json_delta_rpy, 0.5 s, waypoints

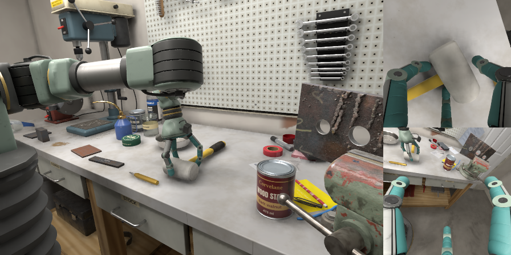R 374 6 261, 29 85 -44, 92 -38 -13, 142, tips 0 -82 147, 71 41 147, -71 41 147. L 247 500 32, 25 -9 -97, 5 -99 10, 78, tips 0 59 147, 34 -23 146, -35 -23 146. Camera 687 -11 349, -59 76 -28, 80 60 -6

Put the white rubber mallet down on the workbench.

{"right": {"position": {"x": -0.4, "y": 0.1, "z": 0.1}, "rotation": {"roll": 0.0, "pitch": -0.1, "yaw": 0.0}}, "left": {"position": {"x": -6.3, "y": 0.7, "z": 30.7}, "rotation": {"roll": -0.1, "pitch": 0.0, "yaw": 0.0}, "grip": 0.81, "thumb": {"thumb_x": 0.0, "thumb_y": 6.6, "thumb_z": 0.0}, "index": {"index_x": 22.0, "index_y": -10.7, "index_z": -0.2}, "middle": {"middle_x": -21.6, "middle_y": -9.7, "middle_z": 0.1}}}
